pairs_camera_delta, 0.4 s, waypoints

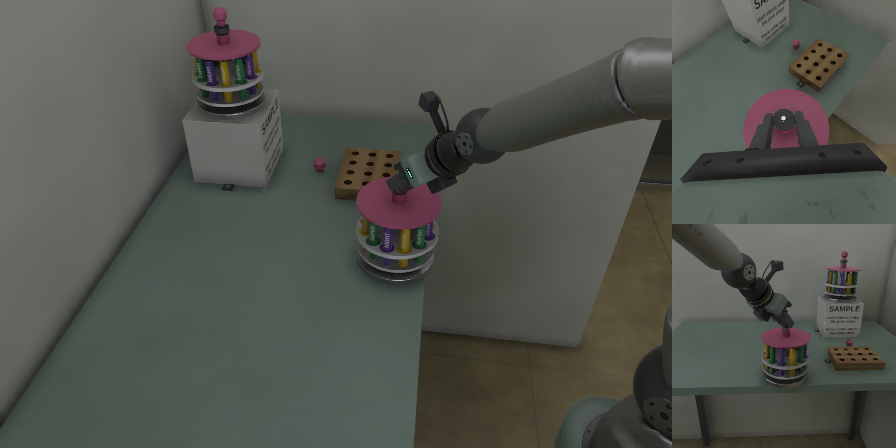R 115 -77 1023, -40 20 89, 81 -38 45, 31. Base. Camera 767, -2 -78 -62

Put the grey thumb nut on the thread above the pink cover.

position x=+0 y=+4 z=+3 grip=-8
